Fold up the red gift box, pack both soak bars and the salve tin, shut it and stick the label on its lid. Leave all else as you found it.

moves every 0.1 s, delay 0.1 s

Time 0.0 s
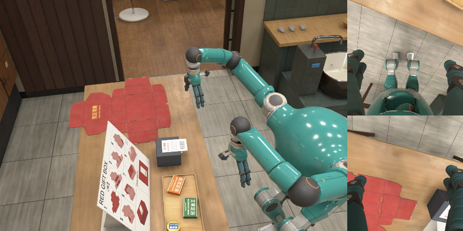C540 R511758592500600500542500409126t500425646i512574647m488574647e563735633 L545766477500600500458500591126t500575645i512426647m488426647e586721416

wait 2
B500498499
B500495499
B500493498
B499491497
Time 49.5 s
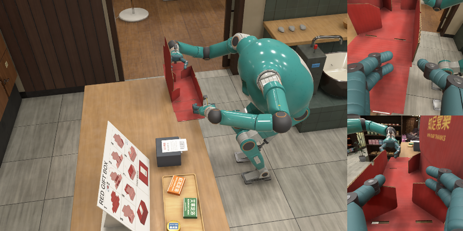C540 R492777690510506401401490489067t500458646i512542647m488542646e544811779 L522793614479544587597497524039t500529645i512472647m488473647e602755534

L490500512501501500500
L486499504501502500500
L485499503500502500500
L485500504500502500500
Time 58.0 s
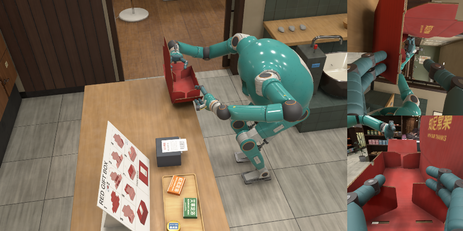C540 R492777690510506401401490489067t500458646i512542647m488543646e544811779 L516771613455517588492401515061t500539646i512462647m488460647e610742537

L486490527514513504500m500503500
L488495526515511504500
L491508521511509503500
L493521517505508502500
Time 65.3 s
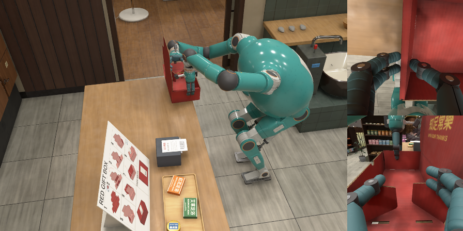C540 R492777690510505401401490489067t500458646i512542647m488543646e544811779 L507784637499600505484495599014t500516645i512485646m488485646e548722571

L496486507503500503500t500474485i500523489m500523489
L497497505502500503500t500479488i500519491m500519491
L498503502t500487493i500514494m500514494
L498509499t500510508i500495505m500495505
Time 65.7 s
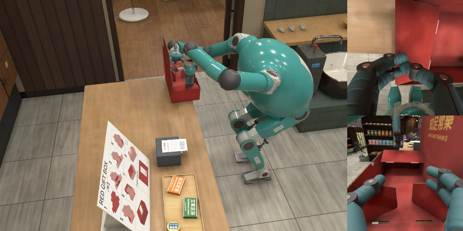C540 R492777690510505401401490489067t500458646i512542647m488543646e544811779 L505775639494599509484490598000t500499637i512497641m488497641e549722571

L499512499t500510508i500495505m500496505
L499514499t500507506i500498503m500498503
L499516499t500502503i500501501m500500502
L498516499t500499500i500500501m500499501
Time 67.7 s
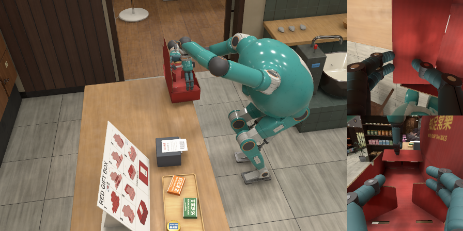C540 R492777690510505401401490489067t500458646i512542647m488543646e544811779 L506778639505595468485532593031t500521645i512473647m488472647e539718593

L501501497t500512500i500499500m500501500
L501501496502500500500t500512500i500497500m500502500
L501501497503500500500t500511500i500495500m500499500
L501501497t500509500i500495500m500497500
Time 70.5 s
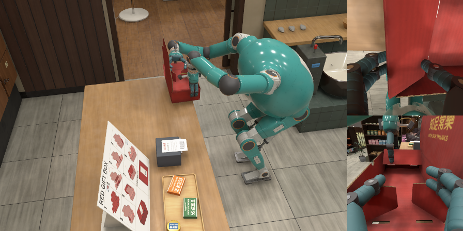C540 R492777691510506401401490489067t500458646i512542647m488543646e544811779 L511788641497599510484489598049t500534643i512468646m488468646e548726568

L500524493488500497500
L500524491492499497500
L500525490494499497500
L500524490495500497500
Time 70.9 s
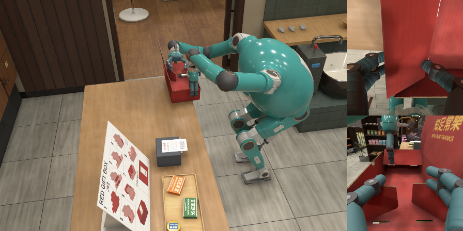C540 R492777691510505401401490489067t500459646i512542647m488543646e544811779 L511788641497600504484495599050t500536642i512469646m488469646e546724572

L500524489495500497500
L500523489495500497500
L500523489495499497500
L500522489496499498500
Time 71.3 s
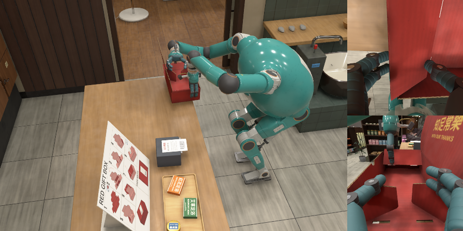C540 R492777691510505401401490489067t500459646i512542647m488543646e544811779 L511789640497600509485491598053t500540643i512470646m488470646e547726569

L500522489496500498500
L500522490495500497500
L500521491494499497500
hold
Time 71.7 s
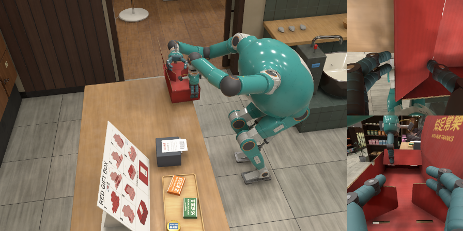C540 R492777691510505401401490489067t500459646i512542647m488543646e544811779 L511789638496599513485487598057t500544644i512470646m488470646e549727566

L500521492
hold
L500521492494500496500
L500521493501500497500
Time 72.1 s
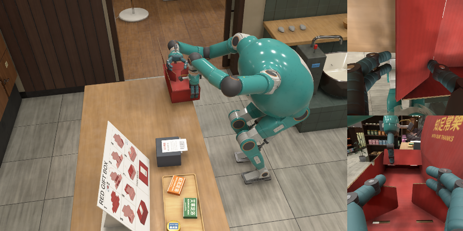C540 R492777691510505401401490489067t500459646i512542647m488543646e544811779 L511789638496599513485486598058t500545644i512470646m488470646e550727565

L500521493506499498500
L500520493503499499500
hold
hold
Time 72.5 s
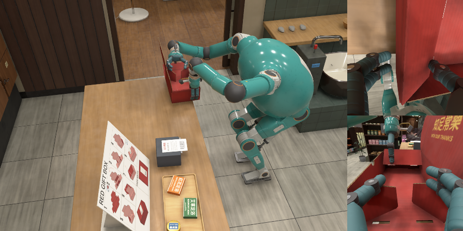C540 R492777690510506401401490489067t500459646i512542647m488543646e544811779 L511790638494596526485474595060t500546644i512470646m488470646e554731560

L499516495494500497500
hold
hold
hold
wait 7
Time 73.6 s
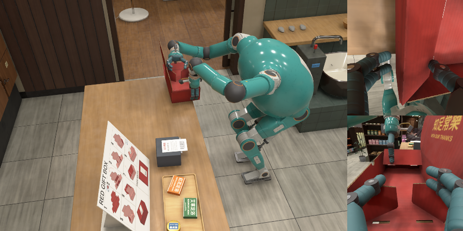C540 R492777691510505401401490489067t500459646i512542647m488543646e544811779 L511790638494597525485474595060t500546644i512470646m488470646e554731559

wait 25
L500508497498500498500
L499499499502500498500t500489501i500494500m500494500
L499492501505500499500t500488501
L499486502506500500500t500496500i500501500m500501500e508495495
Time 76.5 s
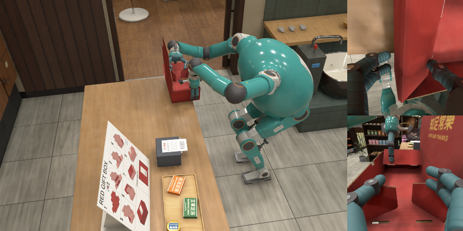C540 R492777691510505401401490489067t500458646i512542647m488543646e544811779 L511789638495595530485470594059t500543645i512468646m488467646e554731558

L499486503508500501500t500496500i500507500m500507500e509498493
L498489504510500501500t500498500i500506500m500506500e509504490
L498495502509500501500t500496499i500508499m500508499e508505491
L498498502506500501500t500495499i500510498m500510498
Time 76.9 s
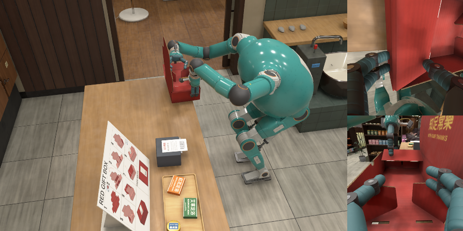C540 R492777690510506401401490489067t500458645i512542647m488543646e544811779 L511784639493591542485458589052t500537645i512468647m488468647e558732555

Lt500497500i500499500m500499500
Lt500499501i500498500
Lm500498500
hold
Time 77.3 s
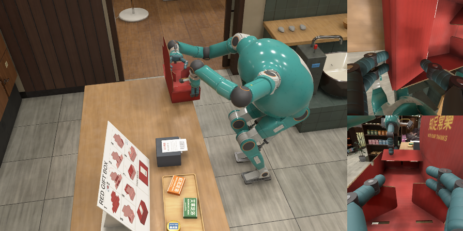C540 R492777690510506401401490489067t500458645i512542647m488543646e544811779 L511783639493589545486455588052t500534645i512465647m488465647e560732553

hold
Rt500503500i500496500m500496500
Rt500505500i500495500m500495500 Li500503500m500503500
R500512499t500505500
Rm500495500 Li500504500m500504500
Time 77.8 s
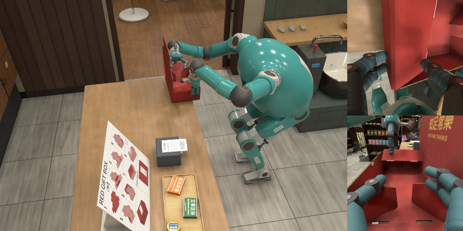C540 R492777690510506401401490489063t500461646i512539647m488542646e544811779 L511783640493589545486455588053t500534646i512465647m488465647e560732554

R500512499t500501500
Ri500501500m500496500 Li500505499m500505499
Rt500499500
Rm500497500 Li500505499m500505499
hold
Rt500499500i500501500 Li500505499m500505499
hold
Rt500502500i500497500m500495500
Rt500504500i500496500m500494500
Li500505500m500505500
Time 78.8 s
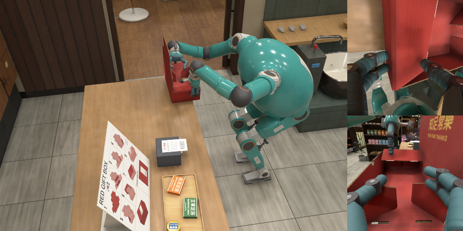C540 R492777690510506401401490489062t500461646i512538647m488542646e544811779 L511783639493589545486455588051t500534646i512466646m488466646e560732554

Rt500504499m500493500
R500512499 Lm500506500
Rt500501500 Li500506499m500506499
Rm500494500
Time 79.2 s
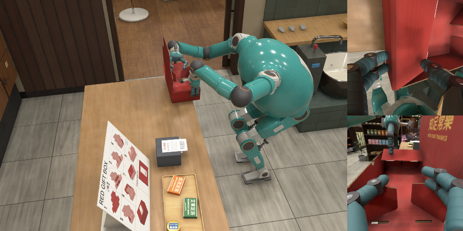C540 R492777690510506401401489490057t500465645i512535647m488541646e544811779 L511783639493589545486455588051t500534646i512466647m488466647e560732554

Rt500499500i500501500
Rt500499500m500495500
hold
Ri500501500 Li500506499
Rt500499500 L498500502499500500500t500499500i500503500m500503500
Rm500496500 L498503503493500499500t500494499i500505499m500505499
L498507503486500498500t500487497i500510498m500510498
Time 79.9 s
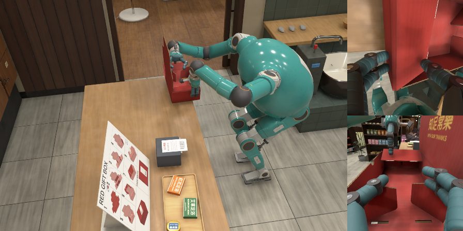C540 R492777690510506401401489490058t500464645i512536647m488541646e544811779 L511784639493590544485455588050t500534646i512467647m488467647e560732554

L498511503482500498500t500482495i500514497m500514497
Ri500501500 L498515503481500498500t500481494i500516496m500516496
L498516504482500498500t500490497i500511498m500511498
L499521502481499497500t500487497i500514498m500514498
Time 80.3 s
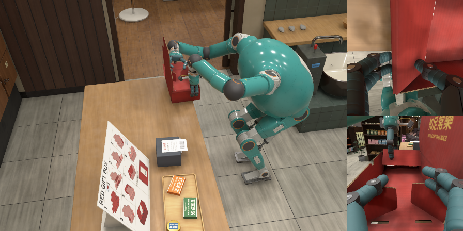C540 R492777690510506401401489490058t500463645i512536647m488541646e544811779 L511786640496597523484477596034t500523643i512472645m488472645e552728563

L499525500482499496500t500492499i500511498m500512498
Rm500495500 L499527497484500496500t500497502i500508499m500508499
Ri500499500m500494500 L499527495489500497500t500503504i500503500m500504500
L500524493t500504504m500502500
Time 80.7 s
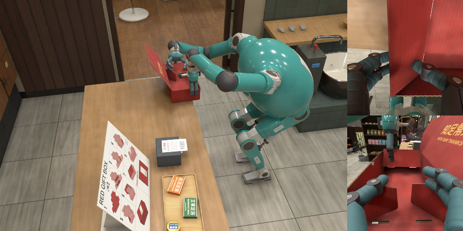C540 R492777691510505401401489490059t500464645i512536647m488541646e544811779 L511788641499600502484498599030t500520640i512473645m488473646e545725573

L500521491497500498500
Rm500495500 L500519490498500498500
Ri500501500 L500519490499500498500
L500519489499499498500e501504496
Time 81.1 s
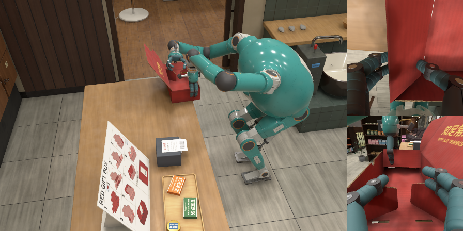C540 R492777691510505401401489490058t500464645i512536647m488541646e544811779 L511789640498600502484498599036t500527642i512474646m488474646e545725573

L501518489499499498500
L501518489499500498500i500501500
L500518489499500498500t500494501
L500517489
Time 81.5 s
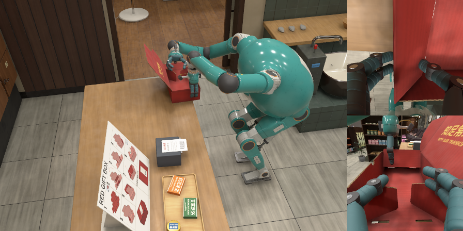C540 R492777691510505401401489490058t500464645i512536647m488541646e544811779 L511790639497600508484492598039t500531644i512476646m488475646e548726568

L500517489497499497500
L500517490497499497500
L500517491497500498500
hold
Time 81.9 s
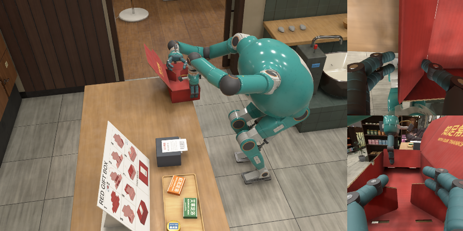C540 R492777691510505401401489490058t500464645i512536647m488541646e544811779 L511790638497599511484489598042t500534644i512476646m488475646e549727567

L500517492
hold
L500517492500499498500
L500518493505499499500
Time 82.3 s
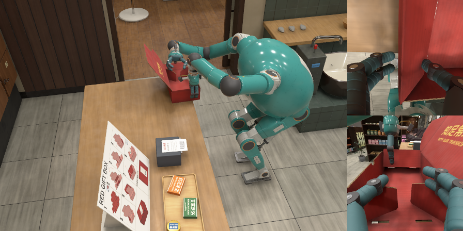C540 R492777691510505401401489490058t500464645i512536647m488541646e544811779 L511790638496599512484488598042t500535644i512476646m488475646e549727566

L500517493503500499500
L500516494499500498500
hold
hold
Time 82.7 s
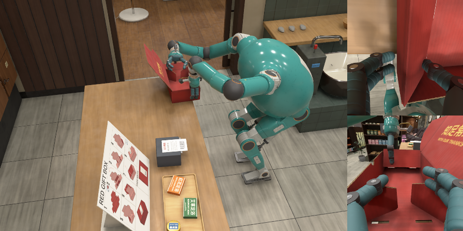C540 R492777691510505401401489490058t500463645i512536647m488541646e544811779 L511791638495598521485479596043t500535645i512476646m488475646e552729562

L500514494
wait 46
L500508495499500498500
L499503497502500499500t500489499i500499500m500499500
L499498498504500499500t500493500i500496501m500496501
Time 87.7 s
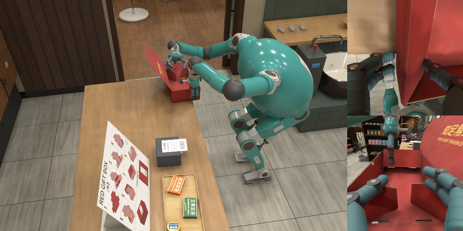C540 R492777691510505401401489489058t500463645i512536647m488541646e544811779 L511790638495597523484476596044t500536645i512476646m488475646e552730561

L499494499505500500500t500496500i500493501m500494501
L498490500506500500500t500497500m500494501
L498489501506500500500t500497499
R499512499 L498491503506500500500t500498500i500498500
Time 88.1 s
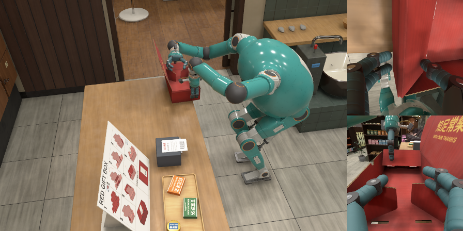C540 R492777690510505401401490489059t500463645i512536647m488541646e544811779 L511787638495595532485468593047t500534646i512470647m488470647e555731558

R498512499502499498500i500499500 L499494502504500501500t500499500
R498513498501499499500t500501500 L499497501502500500500
R497513498501500500500 L499499501501500500500t500501500
hold
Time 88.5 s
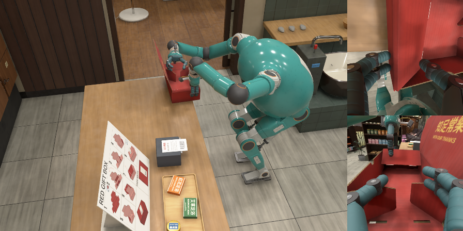C540 R492777690510505401401488489057t500463645i512536647m488539646e544811779 L511784639494593536485463592047t500532645i512468647m488468647e557731557

Ri500499500
hold
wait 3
L497502501
hold
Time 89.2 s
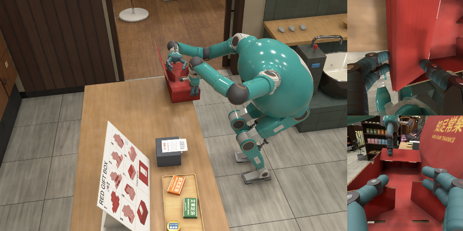C540 R491778690510505401401487490055t500464645i512535647m488537646e544811778 L511784639494593537485463592048t500533645i512468647m488468647e557731557

L498502500m500501499
Lm500502499
hold
Li500502500
R499510499t500498500i500501500m500501500
R498509499t500496500i500503500m500502500
Rt500495500i500504500m500503500 Lm500502500
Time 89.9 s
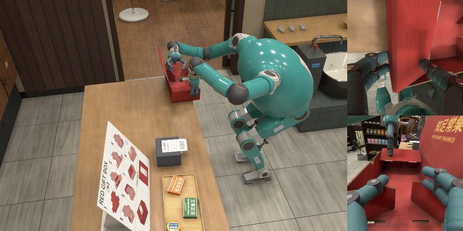C540 R491778690510505401401487490056t500464645i512535647m488537647e544811778 L511784639494593537485463592048t500533645i512468647m488468646e556731557

hold
Rt500496501m500503500
hold
Ri500501500m500503500
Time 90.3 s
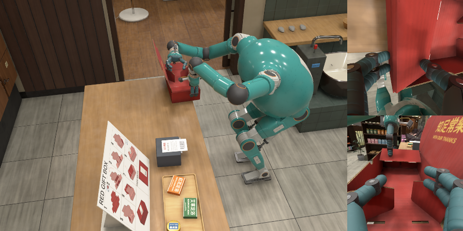C540 R491777690510505401401487490062t500460645i512539647m488539647e543811778 L511784639494593537485463592048t500533645i512468647m488468646e556731557

hold
Rt500498500 Lm500501501
hold
hold
L498507501493500499500t500495499i500504499m500504499e493493510
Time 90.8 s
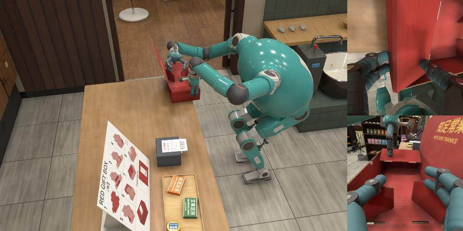C540 R491777690510505401401487490063t500459646i512539647m488540647e543811778 L511784639494593537485463592048t500533645i512468647m488468647e556731557

L498512501486500498500t500485496i500512497m500512497
Rt500498500 L498515502482500497500t500485496m500512497
L498516502481500497500t500487497i500512498m500512498
L498515501482500498500t500490498i500511498m500511498
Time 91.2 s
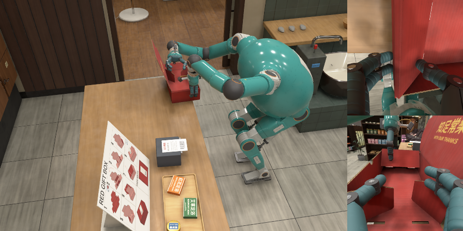C540 R491777690510505401401487490064t500459646i512539647m488540647e543811778 L511788639497598521484479596031t500523643i512475645m488475645e551728564

L499513501484500498500t500492499i500511498m500511498
Rm500501500 L499511500489500499500t500492499i500511498m500511498
Rm500499500 L499508499494500499500t500492499i500511498m500511498
L499505498499500500500t500493498i500512497m500512497
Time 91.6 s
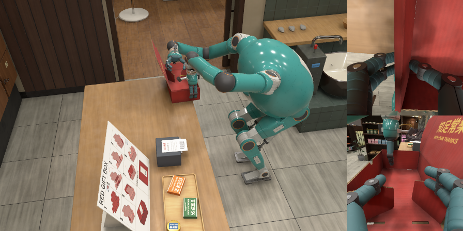C540 R491777690510505401401487489064t500459646i512539647m488541647e543811778 L511793638500600498484502599013t500513641i512483644m488483644e544726574

L499503499502500500500t500493498i500512497m500512497
L499503499503500500500t500492498i500512497m500512497
L499502499504500500500t500491497i500512497m500512497
Rt500498499 L499503498504500500500t500489496i500512496m500512496
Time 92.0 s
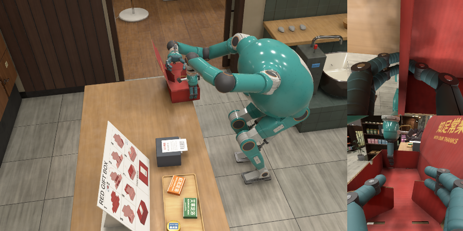C540 R491777690510505401401487490064t500459646i512539647m488540647e543811778 L511794637500600498484502599004t500510642i512488644m488488644e544726573

L499503497504500500500t500486494i500513495m500513495
L500503497504500500500t500485493i500513495m500513495
L500503497504500500500t500483492i500513495m500513495
L499503496503500500500t500482491i500513495m500513495
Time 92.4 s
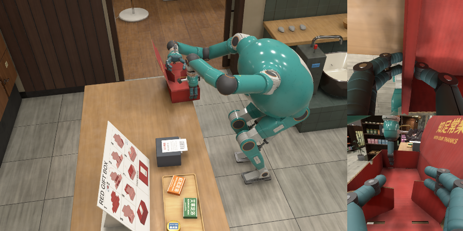C540 R491777690510505401401487490063t500460645i512539647m488540647e543811778 L511794637499600503484497599004t500511643i512490644m488490644e546727569

Rt500497501 L499503496502500500500
hold
hold
hold
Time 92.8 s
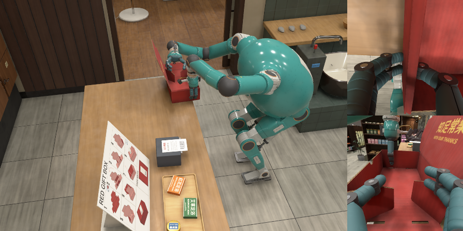C540 R491777690510505401401487490064t500459645i512539647m488540647e543811778 L511793637499600507484493598004t500512643i512491644m488491644e547728568

L499504497501500500500
Rt500498500 L499504497506500500500e508501489
L499504497510500501500e512505482
L499504497508500501500
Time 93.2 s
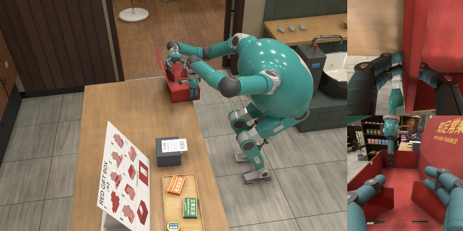C540 R491777690510505401401487490064t500459646i512539647m488540647e543811778 L511794636498599512484488598004t500512643i512491644m488491644e549728566

Rm500500499 L499504498
Lt500480489m500511495
hold
hold
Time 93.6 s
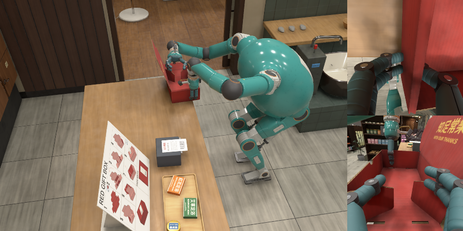C540 R491777690510505401401487490064t500459646i512539647m488539646e543811778 L511794636497599517485483597004t500512644i512491644m488491644e551729563

Rt500499500 L499504500493499498500
L499505501485499497500
Rm500500501 L499505502481500497500
L499505502482500497500
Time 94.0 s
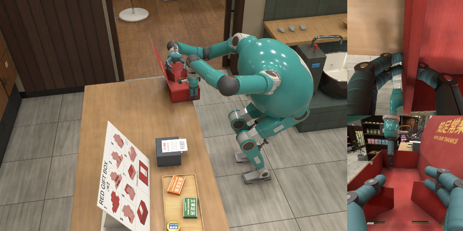C540 R491777690510505401401487490063t500459646i512539647m488539646e543811778 L511794637499600503484497599003t500511643i512491644m488491644e547727568

L499505501485500498500
L499505500489500498500t500482491m500513494
L499505499494500499500
R499510500
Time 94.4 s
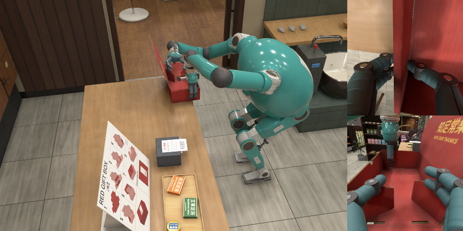C540 R491777690510505401401487490064t500459646i512539647m488540647e543811778 L511794637502599484484516597003t500510642i512490645m488490645e541724579

Lt500484492i500515493m500514494
hold
R499508500m500499500
R499497501503500498500m500499499 L500505497504500499500
R498485500505500498500t500503500i500497500 L500505496509500500500
R498478493510500499500t500510499i500493499m500494499 L500504496511500501500
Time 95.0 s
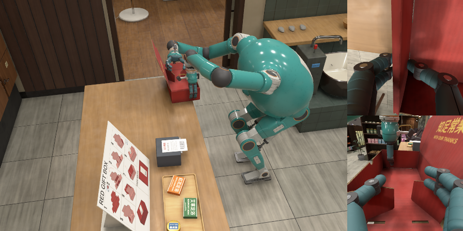C540 R491777690510507401401488489063t500459646i512539647m488539647e543810778 L511794637502599485484515598003t500510642i512490645m488490645e541724579

R499480485516499499500t500517497i500487498m500488498 L500504496511500501500e511505478
R499484482518499499500t500523494i500482497m500482497 L500505496512500501500e511507479
R499487482519500499500t500502501i500496501m500496501 L500504496512500501500e512508478
R499488481520501499500t500500501i500499501m500500501 L500504496511500501500
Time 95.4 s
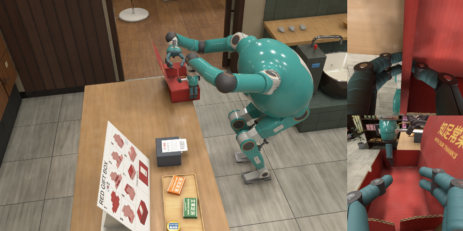C540 R491769685511526404401492486036t500475643i512528645m488528645e533796779 L511794637499600501484499599003t500511643i512490644m488490644e546726570

R499488481520500499500t500495503i500501502m500501502 L500504497511500501500
R498488481519500500500t500502500i500498500m500498500 L500504497512500501500
R498488480519500500500t500501501i500498500m500498500 L499504497512500501500
R499490478519500500500t500502501i500497500m500496500 L500504497511500501500t500481490i500513495m500512495
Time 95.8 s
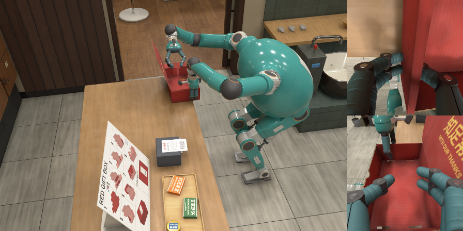C540 R491764677511553416401496484035t500474645i512526646m488527646e522779772 L511794636497598517484482597004t500512643i512491644m488491644e551730562

R500492476520500500500t500503501i500496501 L500504497510500501500
R500496472520500501500t500504501m500496501 L499504498507500500500
R500499469520500502500t500505500i500495500m500496500 Lt500479489i500511496m500511496
R500502466520500502500t500505500i500494500m500496501
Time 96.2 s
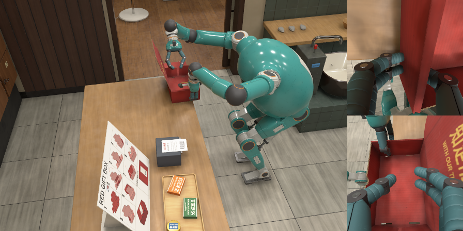C540 R491762667511575435401500484028t500477646i512522647m488523646e513764757 L511794636495595530485470594004t500512644i512492643m488491644e555733557

R500503465520500503500t500506500i500494500m500492500e491468450
R500504464520500503500t500505500i500495500m500495500e495470446
R500504464519500503500t500505500i500494500m500494500e500471445
R500506463519500503500t500505500i500494500m500495500e506467443 Le500502499
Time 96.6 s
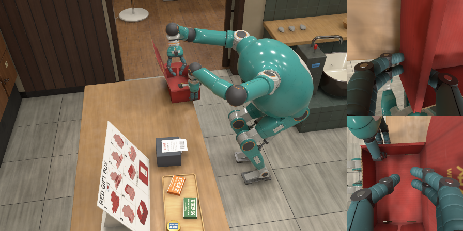C540 R492763652507591460401501484016t500484646i512516647m488517647e510750735 L511794636495595530485469594004t500513644i512492643m488491644e555733557

R499507465519500503500t500505500i500494500m500495500e512470444
R500515476513500502500t500505500i500494500m500494500 Lm500510497
R500523488507500502500t500505500i500494500m500494500
R499518497t500505500i500494500m500494500
